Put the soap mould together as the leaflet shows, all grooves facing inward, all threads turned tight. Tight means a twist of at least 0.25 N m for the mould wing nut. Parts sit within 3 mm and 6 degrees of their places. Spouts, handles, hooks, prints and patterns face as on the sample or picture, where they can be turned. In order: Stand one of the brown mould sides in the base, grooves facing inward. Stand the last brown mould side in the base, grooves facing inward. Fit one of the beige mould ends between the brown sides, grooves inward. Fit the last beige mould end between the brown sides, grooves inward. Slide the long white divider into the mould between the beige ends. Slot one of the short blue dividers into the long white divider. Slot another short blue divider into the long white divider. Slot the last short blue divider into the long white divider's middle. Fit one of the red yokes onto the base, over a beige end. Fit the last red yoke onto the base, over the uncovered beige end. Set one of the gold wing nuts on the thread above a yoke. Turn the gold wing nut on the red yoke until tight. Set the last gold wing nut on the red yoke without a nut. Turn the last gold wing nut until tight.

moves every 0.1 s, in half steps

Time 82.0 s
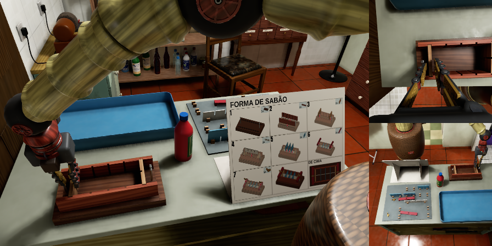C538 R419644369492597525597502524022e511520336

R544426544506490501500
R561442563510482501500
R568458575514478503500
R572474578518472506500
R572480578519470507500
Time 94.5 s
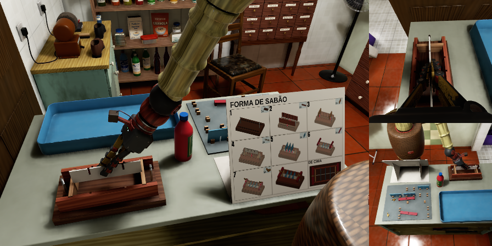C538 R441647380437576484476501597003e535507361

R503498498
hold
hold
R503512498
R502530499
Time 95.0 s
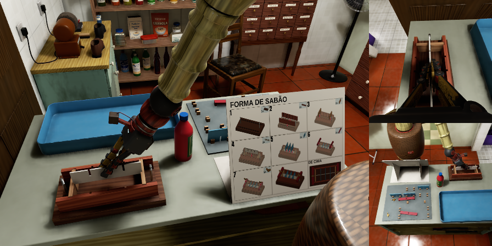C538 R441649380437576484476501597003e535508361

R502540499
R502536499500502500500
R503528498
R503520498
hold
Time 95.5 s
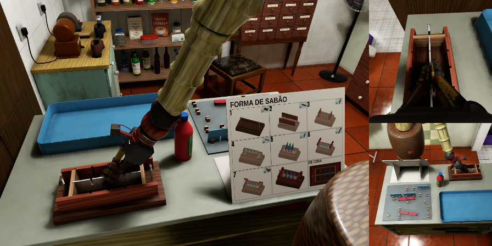C538 R441657380437576484476501597003e532515362

R504500500
hold
hold
R503500498500500500510
R502500499500500500509
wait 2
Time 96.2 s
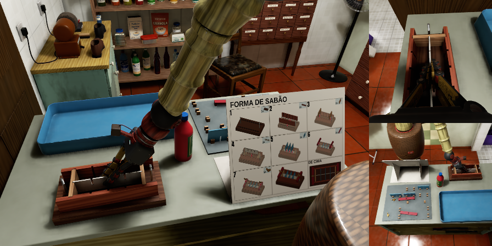C538 R441658380437576484476501597003e532516362

hold
hold
R503494498
hold
hold
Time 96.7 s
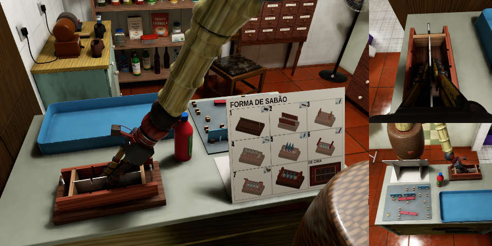C538 R441658380437576484476501597015e532516362

hold
hold
R503478498
R503458498
R504438500
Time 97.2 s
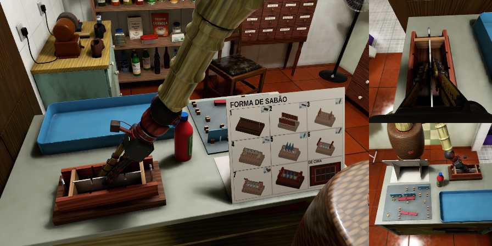C538 R441653380437576484477501597015e533513362

R511430503
R527420516
R549418529501498497500
R565422540
R574430546501500497500
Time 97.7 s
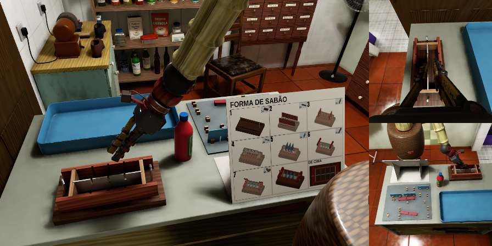C538 R452633386437577485476500597015e543496361

R579440547500500496500
R580444549
R583450550
R584452551501500497500
R585452553501500494500
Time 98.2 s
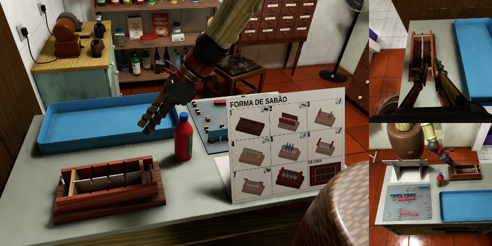C538 R473620400439578485477500597015e558484364

R585452553
R585456553500498496500
R588464554500498496500
R590474557500500496500
R593486558500500496500
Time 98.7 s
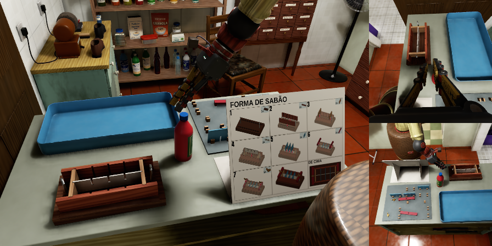C538 R495611414442580485476501597015e571476368

R593502558
R591516559502500496500
R586534555
R581546551501500494500
R576560547
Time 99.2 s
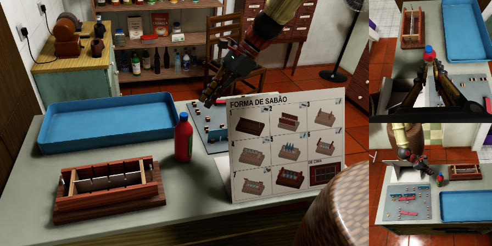C538 R517619429444582485476501597015e580480378

R571568545
R566574541501500497500
R562576539502500496500
R557572535502500496500
R550568530
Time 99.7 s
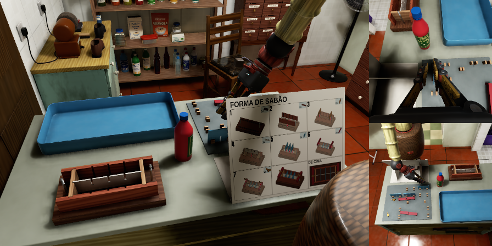C538 R533639441446583485475501597015e585494392

R534554521
R520540509
R508518502
R502504499
hold
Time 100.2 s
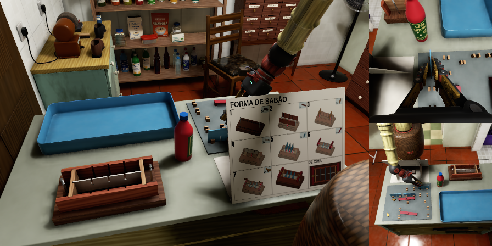C538 R536646443446583486476501597015e587501398

hold
hold
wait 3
R499510498
R498526501499500498500
R500536500
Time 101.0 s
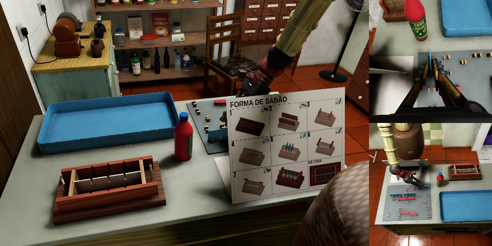C538 R536649443446583485476501597015e586503399

R500536500
R501530497
R501520497
R501510497
hold
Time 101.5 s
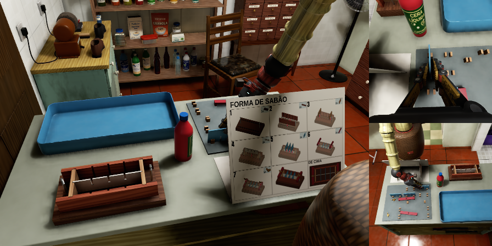C538 R536657443447583485476502597015e586509402

hold
R502496499500500500485
hold
hold
hold
hold
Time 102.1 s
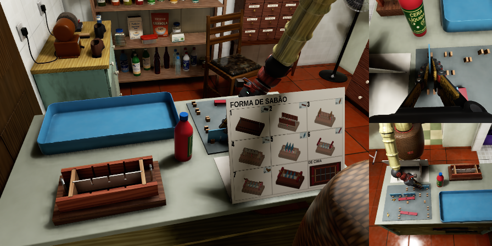C538 R536657444447583485476502597007e586509402

hold
hold
hold
hold
hold
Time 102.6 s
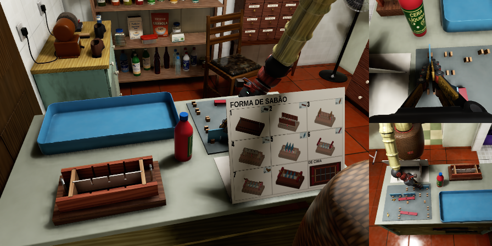C538 R536657444447583485476502597003e586509402

hold
hold
R501484497
R501468497
R502448499
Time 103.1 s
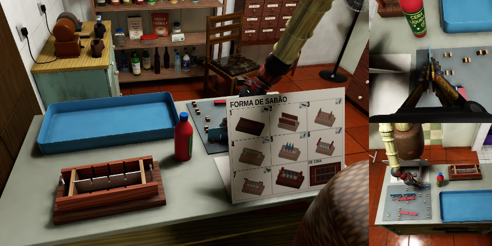C538 R536654444447583485476502597002e586506401

R501438497
R500440500
R501452497500500500500
R501474497
hold
